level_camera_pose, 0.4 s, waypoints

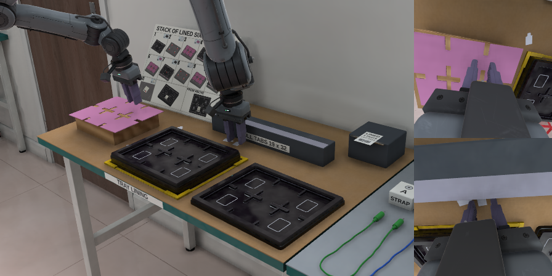R 44 709 1497, 6 100 7, 80 -1 -61, 32. L -285 629 1682, 15 98 15, 71 0 -71, 24. Base. Camera 732, -3 42 90, 100 7 0
R511677624506600507580499439032 L429657671515598515571500429024 B500500500

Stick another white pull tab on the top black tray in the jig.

R512676628513597519581500442026
